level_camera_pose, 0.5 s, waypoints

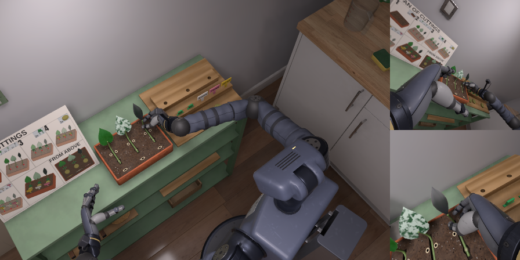R -185 1403 788, -77 63 -8, 6 19 98, 10, tips 15 29 124, 15 64 126, 6 43 74, -10 41 65, -22 40 58. L -265 1226 404, 61 19 77, 79 -6 -61, 96, tips 15 12 123, 21 -106 124, 4 -106 125, -13 -107 122, -28 -104 102. Base. Camera 1480, 2 88 47, 100 -2 0
R454851447423563492506519598010t500500500i500500500m500500500r500500500l500500500 L434807351561519577579494439096t500500500i500500500m500500500r500500500l500500500 B500500500

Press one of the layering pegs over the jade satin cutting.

R461846448423563492505519598010t500499500i500502500r500499500l501500501
